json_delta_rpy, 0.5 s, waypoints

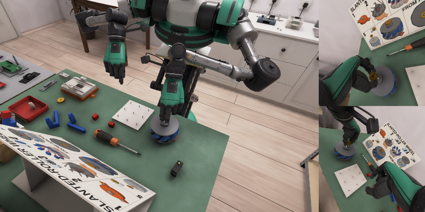R 455 -102 987, 1 1 -100, 91 42 1, 16, tips 15 25 125, 15 68 126, 6 44 74, -10 41 66, -21 39 59. L 514 116 934, 0 0 -100, -95 -32 0, 22, tips 15 -28 124, 24 -64 126, 6 -65 125, -10 -42 56, -22 -41 51. Base. Camera 935 265 1408, -66 -28 -69, -42 91 4

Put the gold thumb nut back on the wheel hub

{"right": {"position": {"x": -0.5, "y": 0.8, "z": 0.3}, "grip": 0.16, "thumb": {"thumb_x": 0.1, "thumb_y": 0.0, "thumb_z": 0.0}, "index": {"index_x": -0.2, "index_y": -0.4, "index_z": -0.1}, "middle": {"middle_x": -0.1, "middle_y": -0.5, "middle_z": -0.3}, "ring": {"ring_x": 0.0, "ring_y": -0.1, "ring_z": -0.8}, "little": {"little_x": -0.4, "little_y": 0.0, "little_z": -0.6}}, "left": {"position": {"x": 0.1, "y": -1.8, "z": -7.7}, "rotation": {"roll": 0.1, "pitch": -0.2, "yaw": 0.3}, "grip": 0.08, "thumb": {"thumb_x": 2.1, "thumb_y": -20.1, "thumb_z": -5.9}, "index": {"index_x": -1.8, "index_y": 10.6, "index_z": -3.2}, "middle": {"middle_x": -0.3, "middle_y": 9.0, "middle_z": -3.2}, "ring": {"ring_x": -0.1, "ring_y": 0.2, "ring_z": 0.3}, "little": {"little_x": 0.6, "little_y": 0.4, "little_z": 0.5}}}
